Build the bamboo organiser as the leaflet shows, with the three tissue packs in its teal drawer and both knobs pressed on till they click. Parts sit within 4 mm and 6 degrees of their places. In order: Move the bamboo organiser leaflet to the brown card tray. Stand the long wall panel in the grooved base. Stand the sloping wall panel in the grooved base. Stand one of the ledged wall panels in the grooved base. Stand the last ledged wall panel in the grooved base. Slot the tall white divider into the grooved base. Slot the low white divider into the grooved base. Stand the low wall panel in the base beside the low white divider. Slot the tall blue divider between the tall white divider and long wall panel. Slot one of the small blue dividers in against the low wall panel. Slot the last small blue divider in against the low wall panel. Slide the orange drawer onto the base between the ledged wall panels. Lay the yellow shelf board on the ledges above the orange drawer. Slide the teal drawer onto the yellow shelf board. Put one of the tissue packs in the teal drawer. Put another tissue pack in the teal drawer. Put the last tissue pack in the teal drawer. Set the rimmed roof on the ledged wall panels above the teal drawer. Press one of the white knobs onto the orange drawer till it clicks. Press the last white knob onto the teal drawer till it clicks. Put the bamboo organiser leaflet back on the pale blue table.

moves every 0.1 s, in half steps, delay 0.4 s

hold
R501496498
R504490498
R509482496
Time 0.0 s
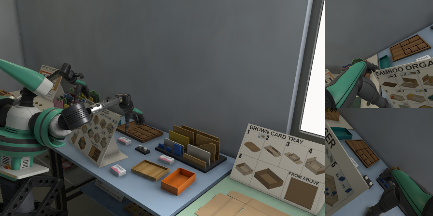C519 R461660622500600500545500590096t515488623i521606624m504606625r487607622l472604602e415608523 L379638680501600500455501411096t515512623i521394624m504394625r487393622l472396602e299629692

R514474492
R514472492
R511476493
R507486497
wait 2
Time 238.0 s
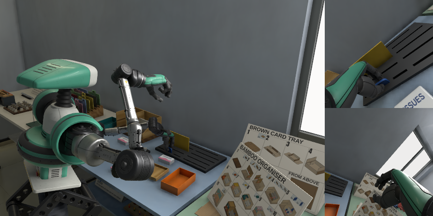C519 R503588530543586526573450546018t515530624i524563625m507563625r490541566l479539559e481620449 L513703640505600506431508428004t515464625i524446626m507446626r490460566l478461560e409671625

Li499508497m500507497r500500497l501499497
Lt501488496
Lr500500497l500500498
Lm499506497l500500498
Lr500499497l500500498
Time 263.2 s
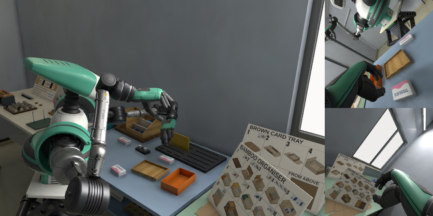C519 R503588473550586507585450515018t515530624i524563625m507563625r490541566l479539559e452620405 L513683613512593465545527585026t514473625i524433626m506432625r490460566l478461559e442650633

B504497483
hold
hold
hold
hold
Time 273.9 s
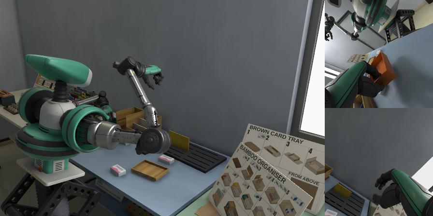C519 R493588576534586538557450565018t515530624i524563625m507563625r490541566l479539559e496620492 L415688688532592479484527595003t516462624i523445626m507444625r490457556l478459551e345652662

L498436499502490508500e487476507
L499442496505486511500
L498456494507482517500
L498468494510476520500
L498484492511472524500
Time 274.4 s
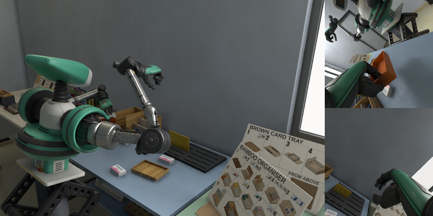C519 R493588576534586538557450565018t515530624i524563625m507563625r490541566l479539559e496620493 L415676688531593481482526595003t515463624i524446626m507443625r490457556l478459551e343647664

L498494492511470526500
L498498492512468528500
L498498492514468527500
L498500492514468527500
L498500494514468527500
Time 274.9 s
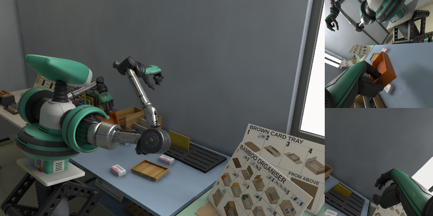C519 R493588576534586538557450565018t515530624i524563625m507563625r490541566l479539559e496620492 L414666687519598492462515591003t515463624i524446626m506443625r490457556l478459551e338643665

L498498494513468526500
L498500494511468526500
L498500494513468526500
L498500494513468526500
L498500492516466521500
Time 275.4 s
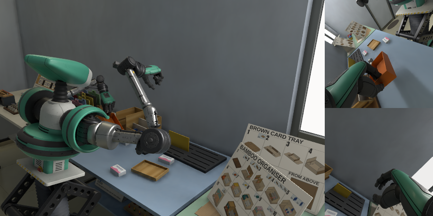C519 R493588576534586538557450565018t515530624i524563625m507563625r490541566l479539559e496620492 L413666686494600505437493577003t515463624i524446626m506444625r490457556l478459551e335641665

L496500493517466516500
L496500493517464510500
L494500493519464507500e481488499
L494500493520462505500
L494498493521462501500
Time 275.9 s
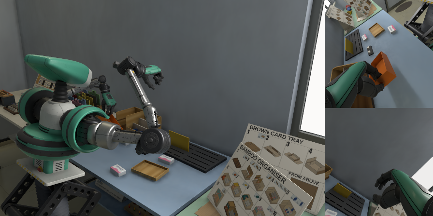C519 R493588576534586538557450565018t515530624i524563625m507563625r490541566l479539559e496620492 L412666685471595511422470555003t515463624i524446626m506444625r490457556l478459551e336639665

L494500493522462498500
L492500494522462498500
L492500494523462500500
L494500493523462500500
L494500493522462498500
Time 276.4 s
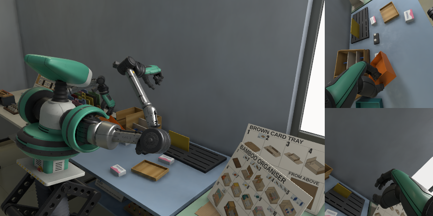C519 R493588576534586538557450565018t515530624i524563625m507563625r490541566l479539559e496620492 L410666683461591515412458521003t515463624i524446626m506444625r490457556l478459551e331636665

L494500493521462494500
L492500494520464490500
L492500494520468489500
L490500494518470483500
L490498492519472478500
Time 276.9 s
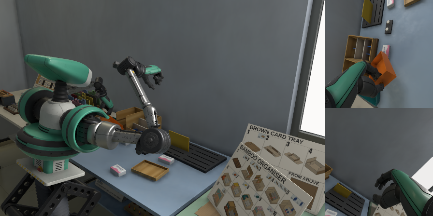C519 R493588576534586538557450565018t515530624i524563625m507563625r490541566l479539559e496620492 L408666682456588518411459482003t515463624i524446626m506444625r490457556l478459551e328636664

L488498493518472473500
L487498491517474471500
L487500491518476468500
L487500491518478466500
L488504493516478467500
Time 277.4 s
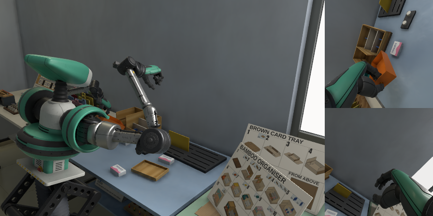C519 R493588576534586538557450565018t515530624i524563625m507563625r490541566l479539559e496620492 L406667681462590521416475451003t515463624i524446626m506444625r490457556l478459551e322636662

L490510492515478469500
L492524492514482474500
L492538494513484478500
L493554496508488483500
L495564497505492488500
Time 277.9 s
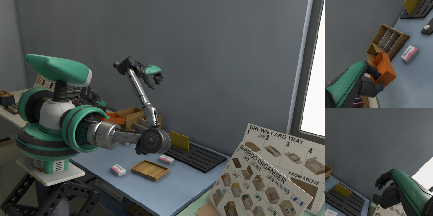C519 R493588576534586538557450565018t515530624i524563625m507563625r490541566l479539559e496620492 L404667679482594529426506433003t515463624i524446626m506444625r490457556l478459551e310633657

L497570497504496493500
L499566498
L499544498
hold
hold
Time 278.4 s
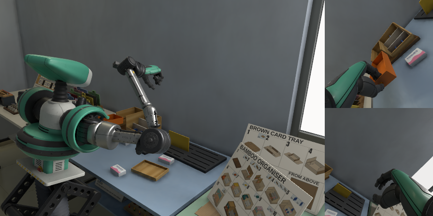C519 R493588576534586538557450565018t515530624i524563625m507563625r490541566l479539559e496620492 L403678678495593536437525426003t515463624i524446626m506444625r490457556l478459551e304634654

hold
hold
L500516500t504484494
L500532500
L500534500
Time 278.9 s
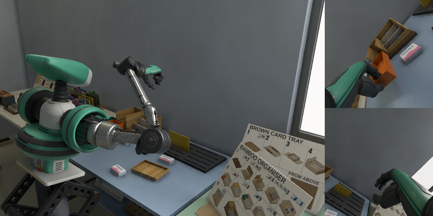C519 R493588576534586538557450565018t515530624i524563625m507563625r490541566l479539559e496620492 L403687678496593537438526426003t515463624i524446626m506444625r490457556l478459551e305637653

L500518500
L500508500
hold
hold
hold
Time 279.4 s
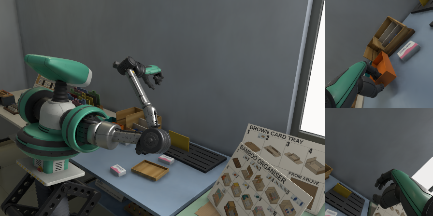C519 R493588576534586537557450565018t515530624i524563625m507563625r490541566l479539559e496620492 L403692678496593537438526426003t515463624i524446626m506444625r490457556l478459551e305639653

hold
L499498502503496497500
L500500506505494497500
L503506512505494497500
L508510516503496497500
L510508514
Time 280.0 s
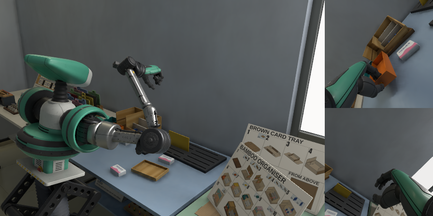C519 R493588576534586538557450565018t515530624i524563625m507563625r490541566l479539559e496620492 L403693678496593537438526426003t515463624i524446626m506444625r490457556l478459551e305639653

L509504510
L505500505
hold
hold
L500498500
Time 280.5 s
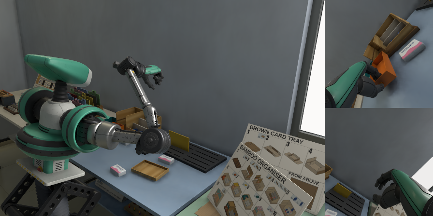C519 R493588576534586537557450565018t515530624i524563625m507563625r490541566l479539559e496620492 L404695681496592539442530424003t515463624i524446626m506444625r490457556l478459551e307642654

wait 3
L499498498
L502498499499498498500
L504498501i497512494
L507500504502498499500
L508502506
L508502506
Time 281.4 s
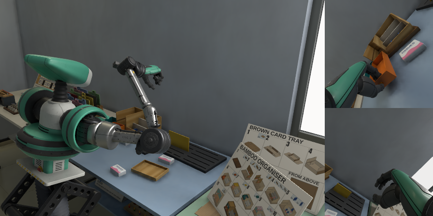C519 R493588576534586538557450565018t515530624i524563625m507563625r490541566l479539559e496620492 L405695682496592539442530424003t515463624i524446626m506444625r490457556l478459551e308642654

L507502504
L509500502
L510500497
L511500493
L510500491
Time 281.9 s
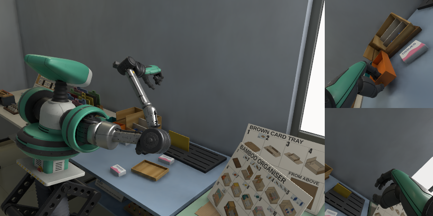C519 R493588576534586538557450565018t515530624i524563625m507563625r490541566l479539559e496620492 L406695683496592539443530424003t515463624i523446625m506444625r490457556l478459551e309644654

L508500492
L509500494500502500500
L509500495500504500500
L510498497t502484495
L506498500500504500500
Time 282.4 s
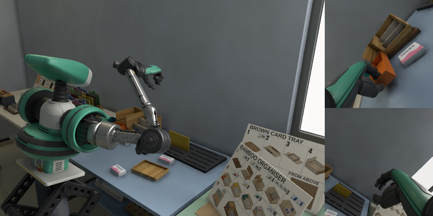C519 R493588576534586538557450565018t515530624i524563625m507563625r490541566l479539559e496620492 L409696682496592539443530424003t516463624i523446625m506444625r490457556l478459551e312646655

L503498505500506500500
L503498510
L501498512501506498500
L501498512
L499500511500506500500
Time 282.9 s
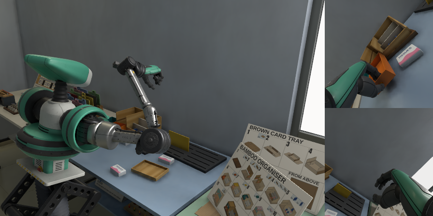C519 R493588576534586538557450565018t515530624i524563625m507563625r490541566l479539559e496620492 L411696681497592539442530425003t516463624i523445625m506445625r490457556l478459551e313647655

L501500510
L499498511500504500500t500484494
L500496515502504499500
L499498498502500499500
Lt500482494i498511496m499505498
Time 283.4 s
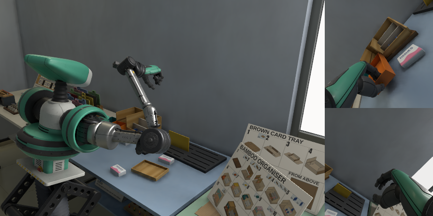C519 R493588576534586538557450565018t515530624i524563625m507563625r490541566l479539559e496620492 L411696684499592539438530427003t516463625i523445625m506445625r490457556l478459551e311646655

L502502493
hold
hold
hold
L497498497500502500500
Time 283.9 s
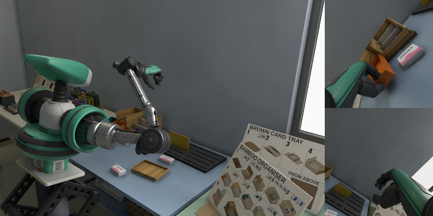C519 R493588576534586538557450565018t515530624i524563625m507563625r490541566l479539559e496620492 L411696684499592539437530428003t516464625i523446625m506446624r490457556l478459551e311645655

L492498492t499483494m500506496
L486498487
L483498482
L480498480
L483500482
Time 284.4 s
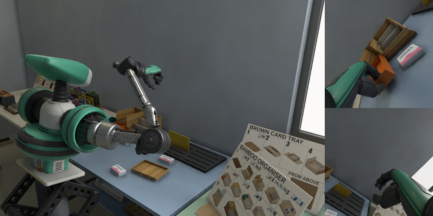C519 R493588576534586538557450565018t515530624i524563625m507563625r490541566l479539559e496620492 L411696684499592539437530428003t516463625i523445626m505445625r490457556l478459551e311645655

L486500485
L489500489
L492498494t504484495i498510496m500511495
hold
hold
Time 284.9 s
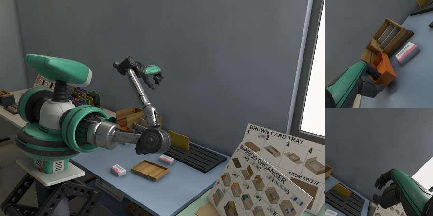C519 R493588576534586538557450565018t515530624i524563625m507563625r490541566l479539559e496620492 L407696680500592539437530429003t514463624i523446625m506444625r490457556l478459551e307643654

hold
hold
L499496502503496497500
L495492503507492494500t505483494i498509496
L491490505508490492500
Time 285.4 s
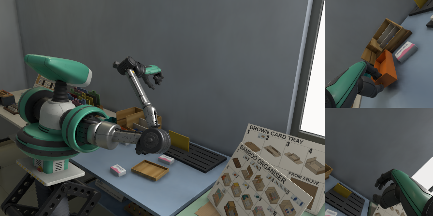C519 R493588576534586538557450565018t515530624i524563625m507563625r490541566l479539559e496620492 L406696679499592539436530429003t513464625i524448625m507443625r490457556l478459551e306642653

L492490508508488492500
L496494509507492494500
L504498507504496499500
L503500505
L503500503
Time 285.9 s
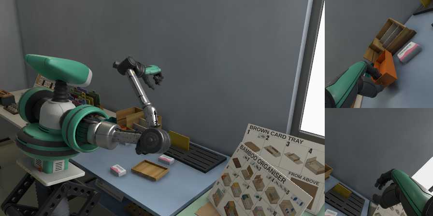C519 R493588576534586538557450565018t515530624i524563625m507563625r490541566l479539559e496620492 L405695679501591542441534427003t514464625i524447625m507443625r490457556l478459551e306642653

hold
hold
hold
hold
L500500500499498504500
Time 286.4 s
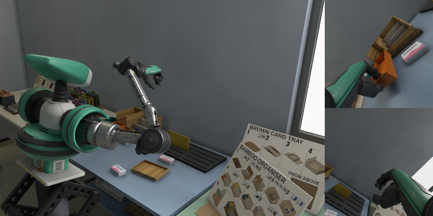C519 R493588576534586538557450565018t515530624i524563625m507563625r490541566l479539559e496620492 L405694681500589545444537426003t514464625i524447625m507444625r490457556l478459551e307643653

L500500500500498506500
L501498502500500506500t505483494
hold
L500498500
hold
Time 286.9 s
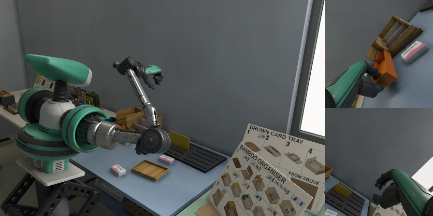C519 R493588576534586538557450565018t515530624i524563625m507563625r490541566l479539559e496620492 L405694681498590544444536425003t514464625i524447625m507444625r490457556l478459551e307644653

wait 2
L502500499500498500500
L502500501
L505500503499498502500
L506500507
L508502508
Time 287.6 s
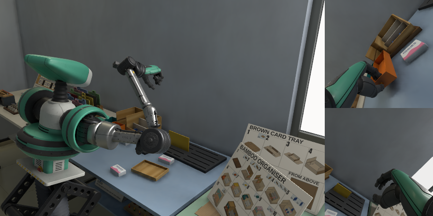C519 R493588576534586538557450565018t515530624i524563625m507563625r490541566l479539559e496620492 L405694682497590544443535425003t515464625i524447625m507444625r490457556l478459551e308644653

L508502508
L507502504
L507500502
L508500498
L509500496
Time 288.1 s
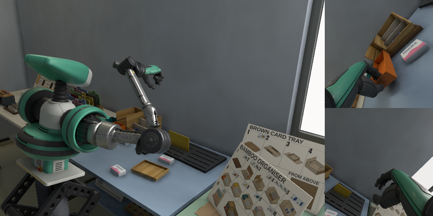C519 R493588576534586538557450565018t515530624i524563625m507563625r490541566l479539559e496620492 L406695683495590543444533424003t515464625i524447625m507444625r490457556l478459551e310646654

L511502495
L511500495
L511500493502502499500
L511498493
L509500496500504500500
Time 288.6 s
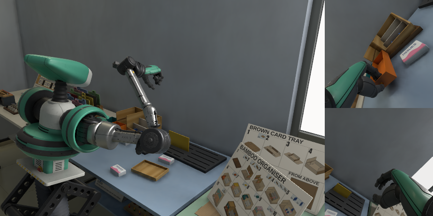C519 R493588576534586538557450565018t515530624i524563625m507563625r490541566l479539559e496620492 L408695683495590543444533424003t515464625i524447625m507445625r490457556l478459551e312647654

L508498500500504500500
L499498502502498499500m499506496
hold
hold
hold
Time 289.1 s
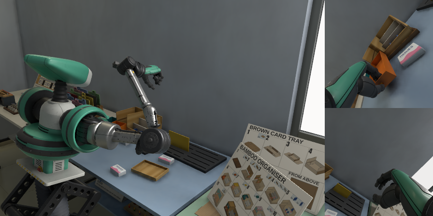C519 R493588576534586538557450565018t515530624i524563625m507563625r490541566l479539559e496620492 L410696681495590543443533425003t516465625i524447625m506446624r490457556l478459551e313649654

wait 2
L497498497
L494500491
L486500487
L484500486
L486498487
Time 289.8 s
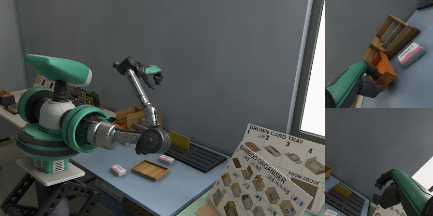C519 R493588576534586538557450565018t515530624i524563625m507563625r490541566l479539559e496620492 L410696681495590544444534425003t516465625i524447625m506446624r490457556l478459551e314650654

L489498489
Lt503482494i497511495m500507497
L497500497
hold
hold
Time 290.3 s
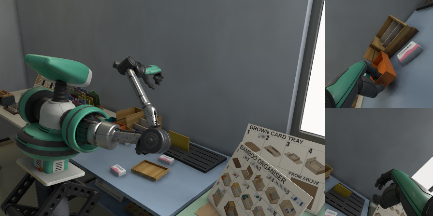C519 R493588576534586538557450565018t515530624i524563625m507563625r490541566l479539559e496620492 L407696679495590544444534425003t516464625i524447625m506445624r490457556l478459551e311648654

Lt505482494m499509495
hold
hold
L497494505
L492492508501500502500
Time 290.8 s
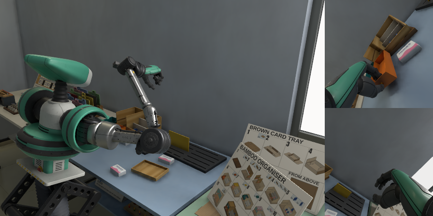C519 R493588576534586538557450565018t515530624i524563625m507563625r490541566l479539559e496620492 L406696678495590544443534425003t515464625i524447625m507444625r490457556l478459551e311648653

L489490513501500504500
L490490517
L498492515501500502500
L503498510
hold
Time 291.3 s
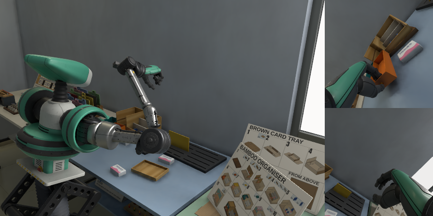C519 R493588576534586538557450565018t515530624i524563625m507563625r490541566l479539559e496620492 L406695679495590544443534425003t515464625i524447625m507444625r490457556l478459551e310647653

hold
L500498500
hold
hold
L501500502500500500500
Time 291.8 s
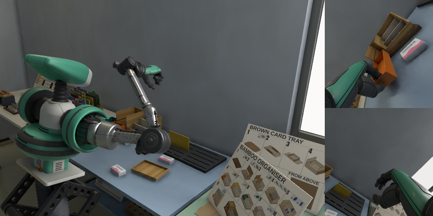C519 R493588576534586538557450565018t515530624i524563625m507563625r490541566l479539559e496620492 L405694682493589544443532425003t515464625i524447625m507444625r490457556l478459551e309646654

L501500502498500501500
L501500502497500503500
L501498502
hold
hold
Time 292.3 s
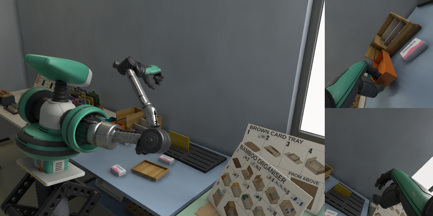C519 R493588576534586538557450565018t515530624i524563625m507563625r490541566l479539559e496620492 L405694682493590544443532425003t515464625i524447625m507444625r490457556l478459551e309646654

hold
hold
hold
hold
hold
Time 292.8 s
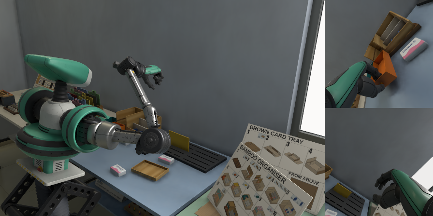C519 R493588576534586538557450565018t515530624i524563625m507563625r490541566l479539559e496620492 L405694682492590543442530424003t515464625i524447625m507444625r490457556l478459551e310646654

hold
L498500499
hold
hold
hold
L502498501
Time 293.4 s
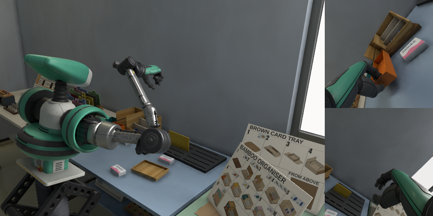C519 R493588576534586538557450565018t515530624i524563625m507563625r490541566l479539559e496620492 L405694682492590543442530424003t515464625i524447625m507444625r490457556l478459551e310646654

L503500503
L505500505
L507502504498500501500
L508502506
L508502506
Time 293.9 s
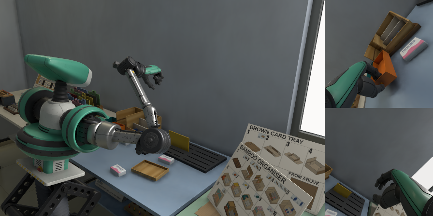C519 R493588576534586538557450565018t515530624i524563625m507563625r490541566l479539559e496620492 L405695682492590543442530424003t515464625i524447625m507444625r490457556l478459551e310646654

L507502504
L510502497
L509502495
L509500494
L511500493
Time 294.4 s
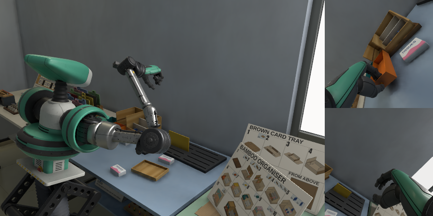C519 R493588576534586538557450565018t515530624i524563625m507563625r490541566l479539559e496620492 L407695684491591542442529424003t515464625i524447625m507444625r490457556l478459551e311647654

L510500491
L509500494500502500500
L509498495
L508498500499504498500
L505498505501506498500m499507497
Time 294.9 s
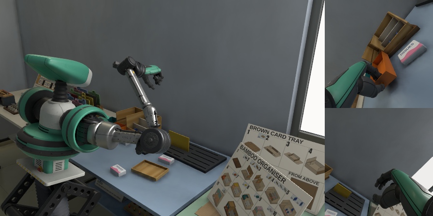C519 R493588576534586538557450565018t515530624i524563625m507563625r490541566l479539559e496620492 L409696682491591542442529424003t516464625i525447625m507445625r490457556l478459551e314649655

L502498508502506499500
L503500510500506500500
L501500512500504500500
L501498512500504500500
L499498513500504500500
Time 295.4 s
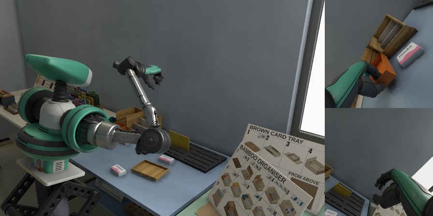C519 R493588576534586538557450565018t515530624i524563625m507563625r490541566l479539559e496620492 L411696683493590542440530426003t517464625i525446625m507445625r490457556l478459551e315650655

L499498513501506498500
L499498511
L499498511500504500500
L499498513500504500500
L499500513500504500500
